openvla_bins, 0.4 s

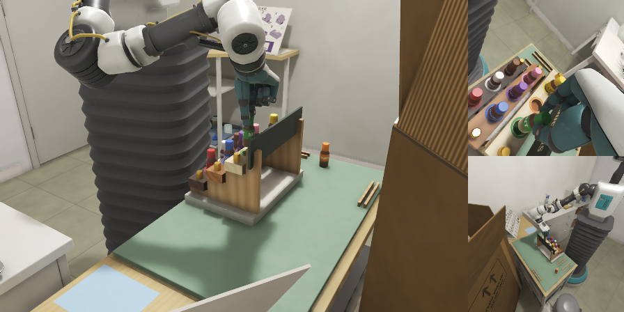R 32 -78 835, 0 90 43, 33 -41 85, 6, tips 15 31 124, 16 60 125, 7 45 63, -10 43 56, -22 42 51. Base. Camera 513, 0 -90 -43

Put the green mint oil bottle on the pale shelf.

128 128 128 128 128 128 0 128 128 128 128 128 128 128 128 128 128 128 128 128 128 128 128 128 128
